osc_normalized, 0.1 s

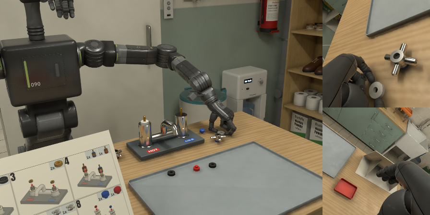R 435 39 1341, 0 0 -100, 100 0 0, 96, tips 15 -12 123, 21 106 124, 4 106 125, -13 107 122, -28 104 102. L 502 569 845, 0 -1 -100, -89 -46 0, 19, tips 17 -23 106, 17 -70 106, 6 -45 62, -10 -43 56, -22 -42 51. Camera 1453 -177 1402, -84 43 -34, 46 88 -4

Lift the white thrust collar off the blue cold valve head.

[0.000, 0.000, 0.000, 0.000, 0.000, 0.000, -1.00, 0.000, 0.000, 0.000, 0.000, 0.000, 0.000, 0.000, 0.000, 0.000, 0.000, 0.000, 0.000, 0.000, 0.000, 0.000, 0.000, 0.000, 0.000, 0.006, -0.003, 0.007, 0.56, 0.000, 0.000, 0.000, 0.000, 0.000, 0.000, 0.000, 0.003, 0.035, 0.001, 0.010, 0.032, 0.000, 0.005, 0.027]
